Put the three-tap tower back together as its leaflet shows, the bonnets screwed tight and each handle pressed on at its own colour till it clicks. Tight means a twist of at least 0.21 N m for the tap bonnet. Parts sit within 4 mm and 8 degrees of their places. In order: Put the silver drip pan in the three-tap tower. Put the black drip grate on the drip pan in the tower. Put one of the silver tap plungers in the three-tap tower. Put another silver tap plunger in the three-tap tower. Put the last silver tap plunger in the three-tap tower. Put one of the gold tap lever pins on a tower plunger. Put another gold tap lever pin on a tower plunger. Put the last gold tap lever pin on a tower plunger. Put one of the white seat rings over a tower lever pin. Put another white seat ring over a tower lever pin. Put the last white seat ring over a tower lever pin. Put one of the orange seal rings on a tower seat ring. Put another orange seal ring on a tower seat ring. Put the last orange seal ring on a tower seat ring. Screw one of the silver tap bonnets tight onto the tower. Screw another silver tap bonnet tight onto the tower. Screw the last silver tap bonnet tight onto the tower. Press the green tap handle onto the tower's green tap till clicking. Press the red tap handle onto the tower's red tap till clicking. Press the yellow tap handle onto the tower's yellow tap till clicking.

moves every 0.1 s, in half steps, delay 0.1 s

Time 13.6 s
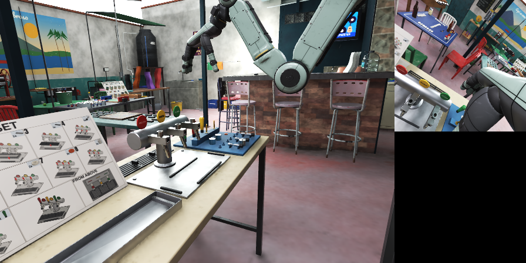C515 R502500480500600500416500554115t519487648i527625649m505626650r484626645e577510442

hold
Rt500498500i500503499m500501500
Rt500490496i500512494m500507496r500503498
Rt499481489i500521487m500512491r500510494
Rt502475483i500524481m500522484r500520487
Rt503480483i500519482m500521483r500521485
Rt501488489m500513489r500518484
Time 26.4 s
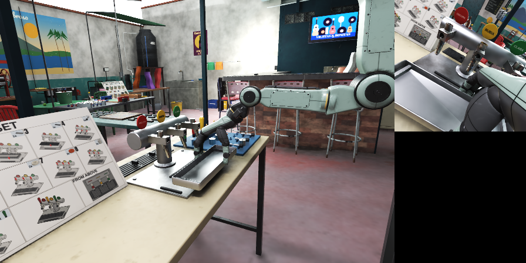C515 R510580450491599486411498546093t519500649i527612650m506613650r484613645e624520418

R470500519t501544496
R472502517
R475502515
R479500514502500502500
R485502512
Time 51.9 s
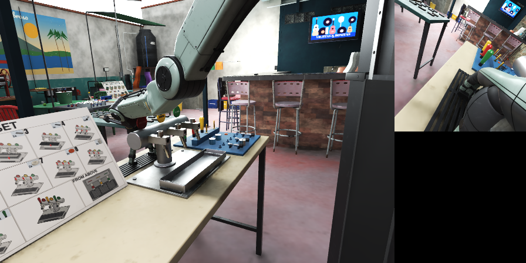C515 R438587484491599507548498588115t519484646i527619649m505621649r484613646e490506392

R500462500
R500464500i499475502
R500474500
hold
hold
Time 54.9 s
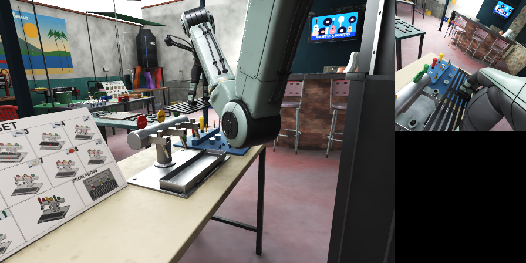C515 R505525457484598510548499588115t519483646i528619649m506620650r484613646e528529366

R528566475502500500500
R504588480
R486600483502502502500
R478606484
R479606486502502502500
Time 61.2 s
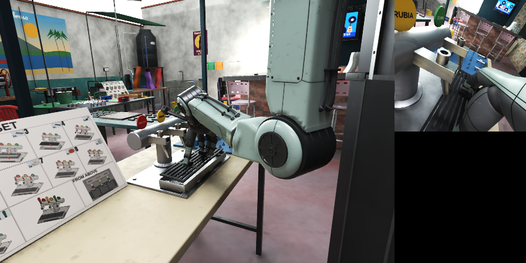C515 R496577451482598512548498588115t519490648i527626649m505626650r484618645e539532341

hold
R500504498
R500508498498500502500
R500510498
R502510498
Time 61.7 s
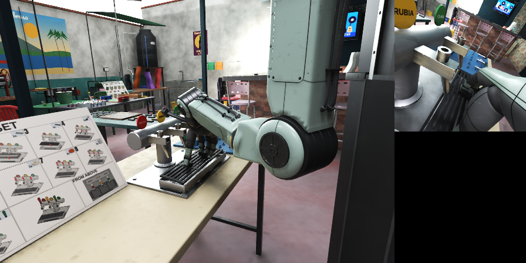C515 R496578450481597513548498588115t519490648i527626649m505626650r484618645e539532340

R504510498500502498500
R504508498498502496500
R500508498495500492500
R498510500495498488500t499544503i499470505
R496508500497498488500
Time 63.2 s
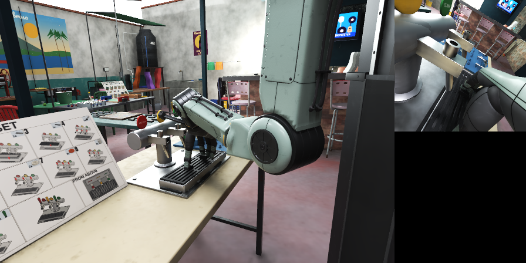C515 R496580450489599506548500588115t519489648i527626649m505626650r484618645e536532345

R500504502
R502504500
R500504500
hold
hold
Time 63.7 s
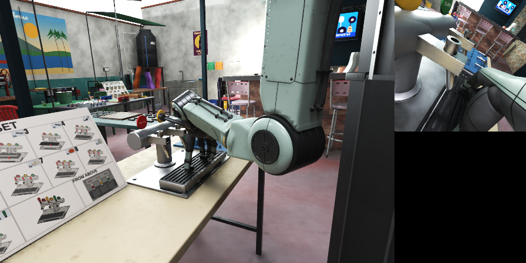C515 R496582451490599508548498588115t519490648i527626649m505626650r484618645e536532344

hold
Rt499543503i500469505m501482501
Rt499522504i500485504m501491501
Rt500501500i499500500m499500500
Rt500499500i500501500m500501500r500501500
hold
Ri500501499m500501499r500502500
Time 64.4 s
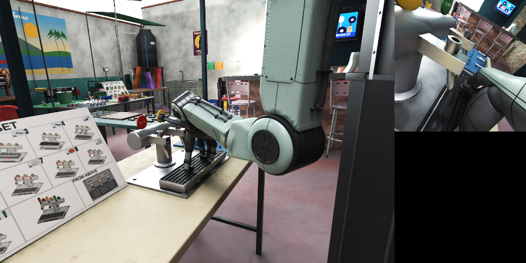C515 R496582451490599508548498588115t519487647i527627648m505627649r484619645e536532344

Rt500501500i500501499m500501499r500502500
Rt500496498i500506496m500505497r500506500
Rt500490495i500506495m500507496r500512497
Rt501489494i500516489m500507496r500514495
Rt501494496i500512492m500503498
Rt500499499i500503498
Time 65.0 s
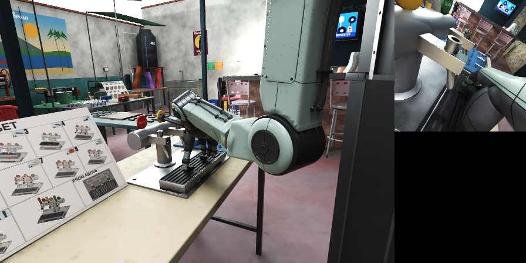C515 R496582451490599508548498588115t519477642i527637641m505635645r484634642e536532344

Ri500495503r500501499
Ri500494504
Rt500501500
hold
hold
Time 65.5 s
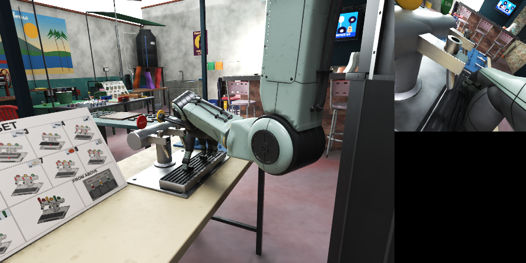C515 R496582451490599508548498588115t519478642i527635644m505635644r484636640e536532344

R504490498
R508476495
R515466490
R523462488
R524456484500494498500
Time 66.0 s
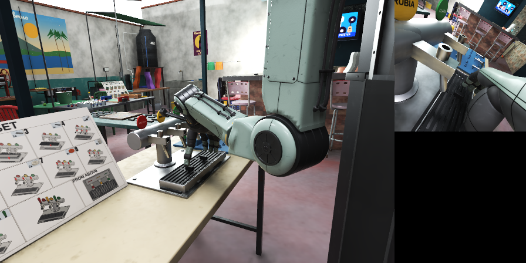C515 R498577450490599508548498588115t519478642i527634644m505635644r484636640e537532343

R520450478500488498500
R508446475498480498500
R496440478498472498500
R488438479500466498500
R482436478500464498500
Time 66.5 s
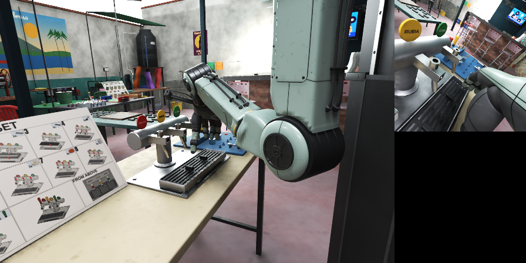C515 R501561443490599506531498595115t519478642i527634644m505635644r484636640e540532338

R480434478498462498500
R478434478498462498500
R478434478498462498500
R478434478498462498500
R478440478498462498500
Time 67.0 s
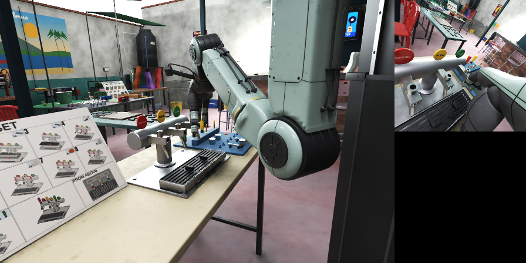C515 R495543437491600502495498600115t519478642i527634644m505635644r484636640e539532340

R478446476498462498500
R477458472498462498500
R475470468500462498500
R472482465500462498500
R472490463498464498500
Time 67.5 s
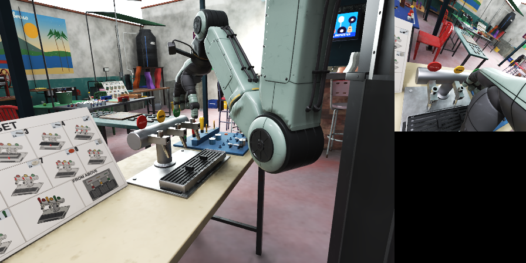C515 R490532430493600499463498593115t519478642i527634644m505635644r484636640e536532346

R472492463498464498500
R472496463500462498500
R473506467500462498500
R475520468500462498500
R475536472500462500500
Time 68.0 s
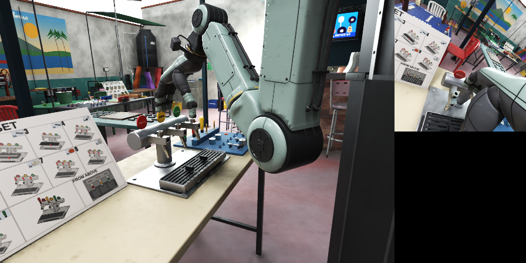C515 R482530420497600498433499574115t519478642i527634644m505635644r484636640e536532346

R475548474500464500500
R476554476500464500500
R474558476502462500500
R476560476502462500500
R476558476502464500500
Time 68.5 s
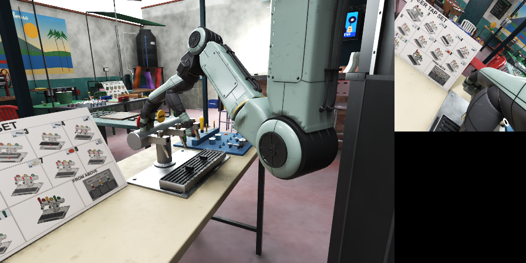C515 R475545412499600498409500542115t519478642i527634644m505635644r484636640e539532340

R476556478502464500500
R478554478502466500500
R480548482500470500500
R484536485500476500500
R491518493
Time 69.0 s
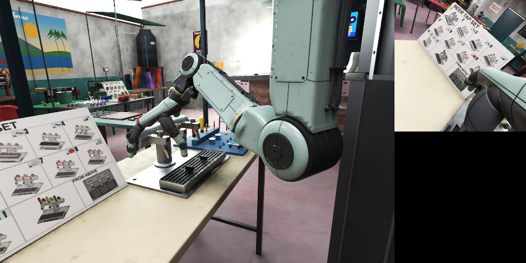C515 R469559406501600500401501511115t519478642i527634644m505635644r484636640e540532339

R498506498
R502500500500500500500
hold
R500500500
Rt500501501i499499501m500491501r500498501
Rt500503503i496496503m500461498r499477502
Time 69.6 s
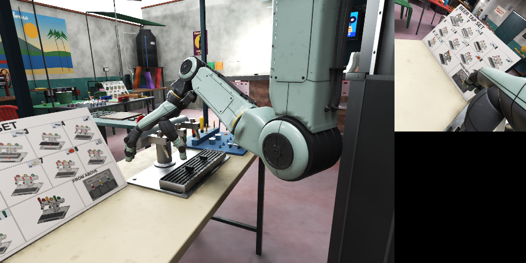C515 R468561406501600500400501508115t519478642i527634644m505635644r484636640e540532339

Rt500507505i494493504m501434477r500432487
Rt500509504i494491503m503435453r502423457
Rt501506503m503462456r504446444
hold
Rm500497492r501496485
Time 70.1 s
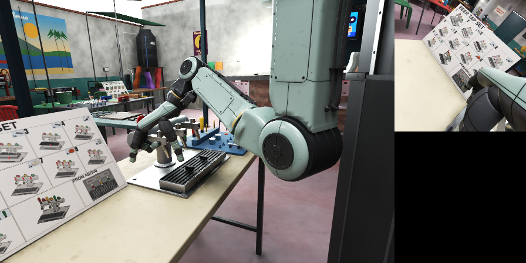C515 R468561406501600500400501508085t519486647i520625648m507556602r486552600e540532339

Rt500501500m500499493r500499492
Rr500501494
R500498500
R500488500e500490500
R500474500e500474500
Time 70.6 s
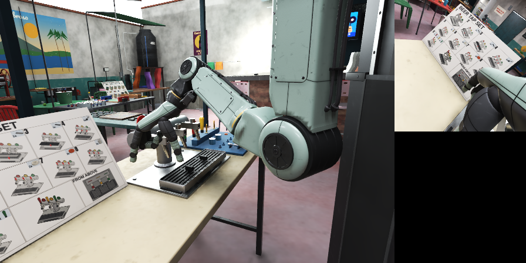C515 R468561406501600500400501508082t520488647i519625648m508553590r487549580e540532339

R500460500e500462500
R500450500e498458502
R500448500e498458502
R500456500e500458500
R500460500e500458500
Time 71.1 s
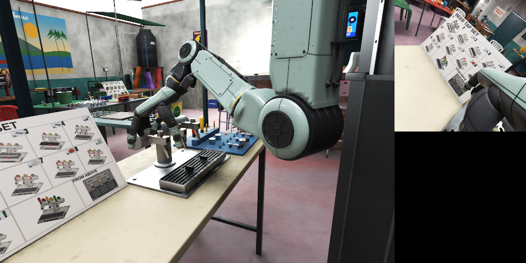C515 R468549405501600500400501508082t520487647i519625648m508553590r487549580e539523339

R500460500e500458500
R500460500e500458500
R500460500e500458500
R500462500e502458498
R500472500e504460496
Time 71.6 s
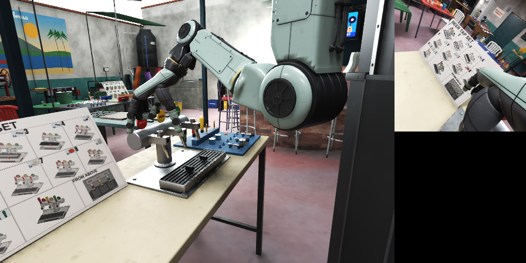C515 R468538405501600500400501508082t520487647i519625648m508553590r487549580e539511339

R500488500
hold
hold
hold
hold
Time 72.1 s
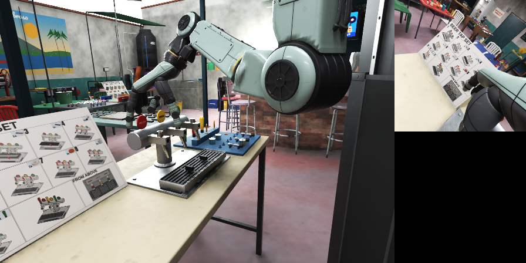C515 R468535406501600500400501508082t520487647i519625648m508553590r487549580e540506339

hold
B500500502
B500500507
B500500514
B500500520
R500500498 B500500527
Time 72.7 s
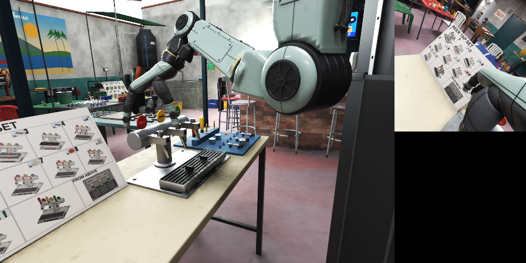C515 R466534403501600500400501505082t520487647i519625648m508553590r487549580e540506339

B500500533
B500500539
B500500544
B500500549
R500500498 B500500554
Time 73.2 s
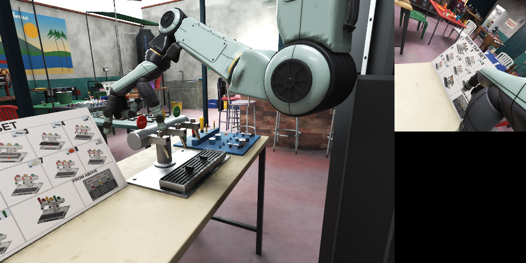C515 R458535389501600500400501491082t520487647i519625648m508553590r487549580e540506336

B500500558
B500500561
B500500563
B500500566
B500500567
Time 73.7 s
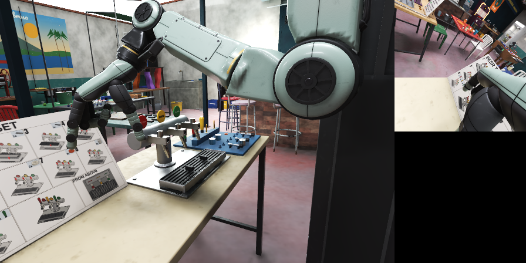C515 R450535365501600500405501468082t520487647i519625648m508553590r487549580e542506332

B500500568
B500500568
B500500568
B500500567
B500500565
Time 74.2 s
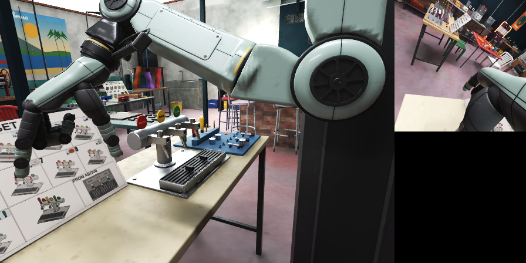C515 R447535336501600500417501445082t520487647i519625648m508553590r487549580e545506328

B500500562
B500500558
B500500555
B500500551
B500500546
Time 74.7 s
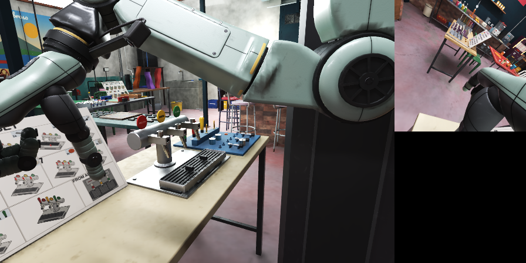C515 R451535311501600500431501427082t520487647i519625648m508553590r487549580e548506326

B500500541
B500500535
B500500529
B500500522
B500500516
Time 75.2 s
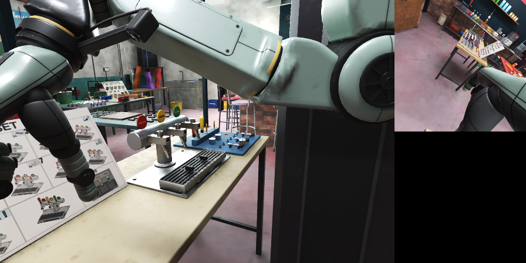C515 R456535297500600500442501419082t520487647i519625648m508553590r487549580e550506324

R498498502 B500500510
hold
B496500500
B489500499
R502500502 B483500499
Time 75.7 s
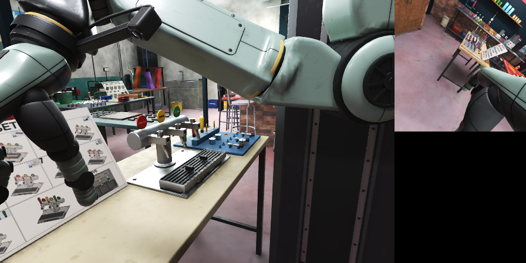C515 R458535295501600501444501417082t520487647i519625648m508553590r487549580e551506324

B477500499
B471500498
B465500498
B459500498
B455500499
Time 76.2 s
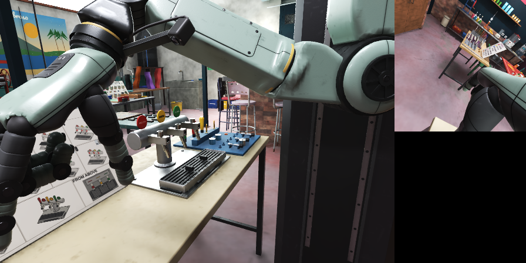C515 R466535309501600501444501417082t520487647i519625648m508553590r487549580e558506336

B450500499
B446500498
B443500498
B441500498
B438500498
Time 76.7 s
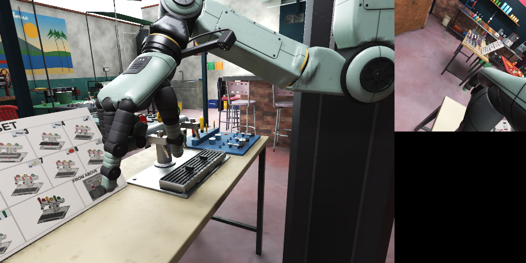C515 R482534334501600500443501418082t520487647i519625648m508553590r487549580e574506359

B436500498
B436500498
B436500498
B436500497
B438500497
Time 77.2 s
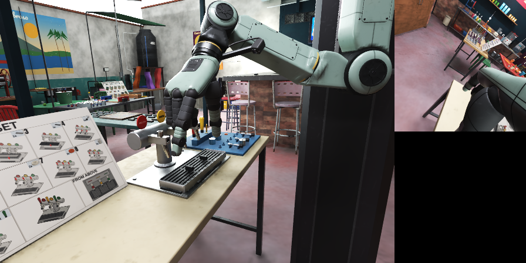C515 R499534360500600500443501418082t520487647i519625648m508553590r487549580e593506388

B440500498
B442500498
B445500498
B449500498
B453500499
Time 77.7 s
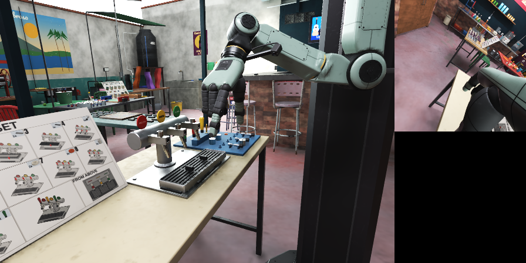C515 R519534391500600500442500419082t520487647i519625648m508553590r487549580e611506415

B457500499
B463500499
B469500499
B474500499
B480500499
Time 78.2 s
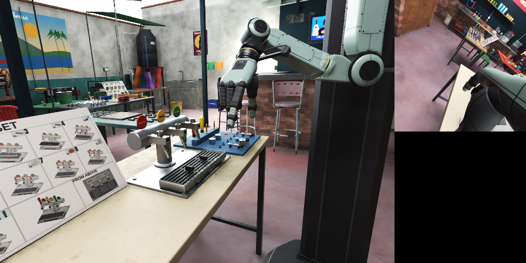C515 R531534408500600500442500419082t520487647i519625648m508553590r487549580e624506434

B487500500
B494500500
B499500499
B500500495
B500500489
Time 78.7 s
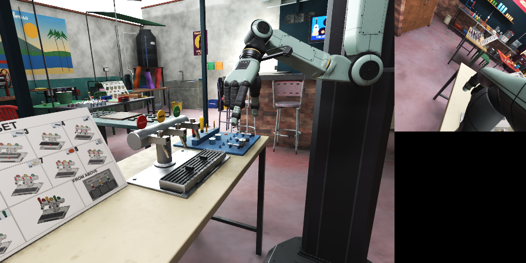C515 R533534413500600500441500419082t520487647i519625648m508553590r487549580e628506439

B500500482
B500500477
B500500472
R498500500 B501500466
B501500461
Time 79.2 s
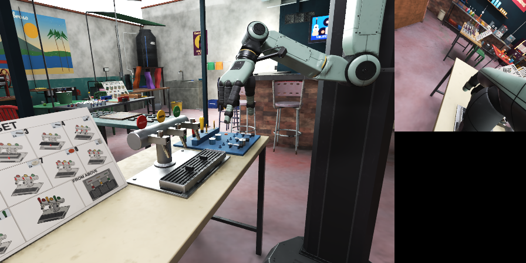C515 R530534421500600500435501424082t520487647i519625648m508553590r487549580e626506439

B500500457
B499500452
B500500448
B500500445
R500500500 B500500441
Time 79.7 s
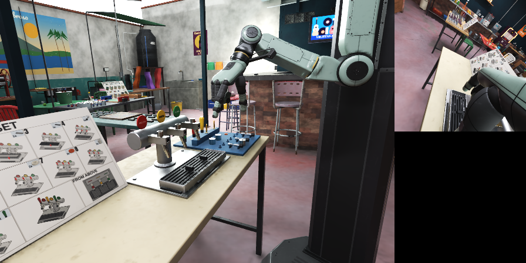C515 R526534441501600500422500437082t520487647i519625648m508553590r487549580e624506441

B500500438
B500500436
B500500434
B500500432
R500500500 B500500431
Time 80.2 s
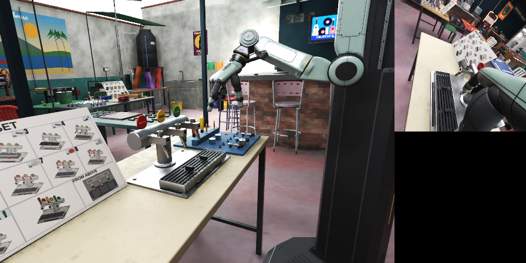C515 R525534468501600500409501458082t520487647i519625648m508553590r487549580e621506444

B500500431
B500500431
B500500431
B500500432
B500500433
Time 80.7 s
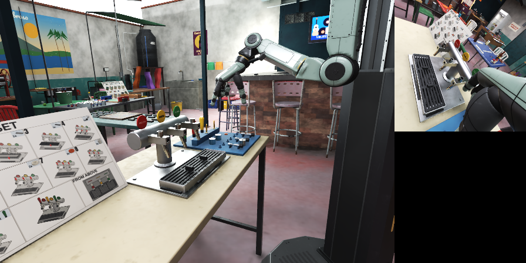C515 R533534496501600500401501483082t520487647i519625648m508553590r487549580e618506449

B500500435
B500500437
B500500440
B499500444
B499500447
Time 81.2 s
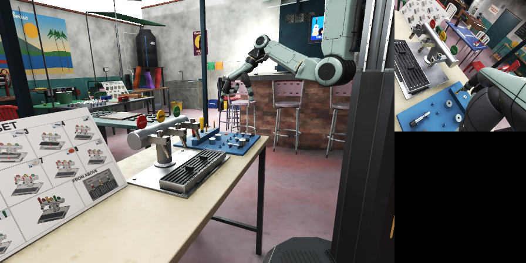C515 R545534520501600500400501507082t520487647i519625648m508553590r487549580e617506453

B500500450
B501500455
B500500460
B500500465
B500500470
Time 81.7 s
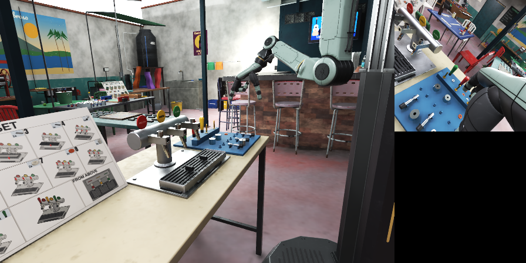C515 R558534535500600500403501525082t520487647i519625648m508553590r487549580e617506456

R500500498 B500500475
B500500480
B500500486
B500500492
hold
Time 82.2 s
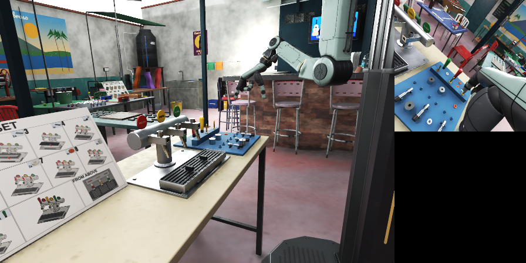C515 R565534540500600500405501532082t520487647i519625648m508553590r487549580e617506458

hold
hold
hold
hold
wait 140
R502496502500510500500t500507501i500491502
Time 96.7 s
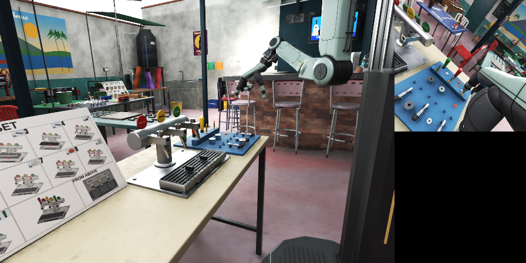C515 R565534540500600500405501532082t520487647i519625648m508553590r487549580e617506458

R504494502500520500500t500511501i500488502
R504492502500526500500t500512501i500487501
R504490504500530500500t499511500i500489500
R506488503502534500500t499510500i500490500
R506490503502536500500t500511500i500490500
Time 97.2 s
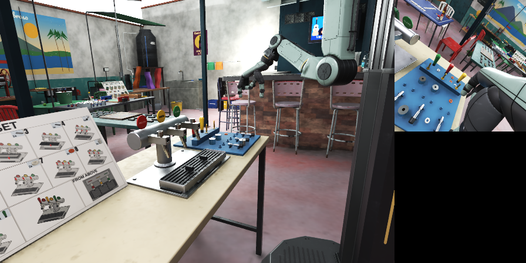C515 R566532541500600499415501552058t519503648i519607650m508553590r487549580e619506454

R504490504500536500500t500511500i500490500
R504490504500534500500t500511500i500489500
R505492506502534500500t500511500i500489500
R505494506502536500500t500510500i500489500
R505498506500536500500t500509500i500495500
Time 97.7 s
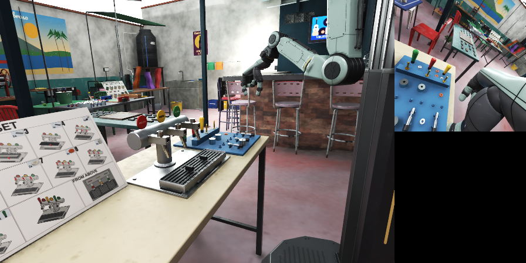C515 R567530542500600500437500578032t519520649i520590650m508553590r487549580e621506450

R503502508500536500500t500508500i500495500
R501504510500536500500t500502500i500496500
R501504508500534500500t500503500
R501504508502534500500t501507499i501492499m500500499r500500499
R501506508502536498500t501500500i500499500m500499500r500499500
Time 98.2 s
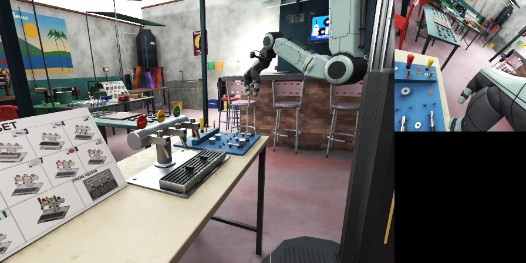C515 R568531545500600499468500595020t519529649i520583650m508553589r487549580e623505449

R503512508500536498500t500502500i500497500m500500501
R503524508500534500500t500498500i500503500m500500501
R505542506500534500500t500499500i500502500
R506558501500536500500
R506572499500536500500
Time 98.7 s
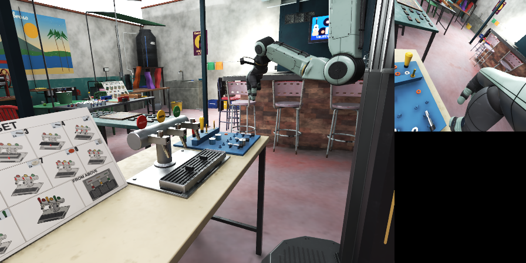C515 R569538547500600500501500600018t520530648i521582650m508552590r487548580e624506452

R506580499500536500500
R506584499500536500500
R508584499502534498500
R508580499502532498500
R506576499500528500500
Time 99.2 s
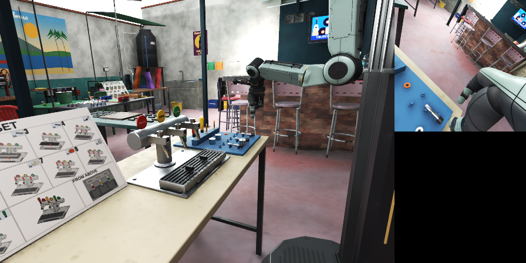C515 R571560546500600500534500594019t520530648i520582650m508552590r487548580e624506453

R504568500500520500500
R502558500500512500500
R502544500500506500500
R502532498
R500516498
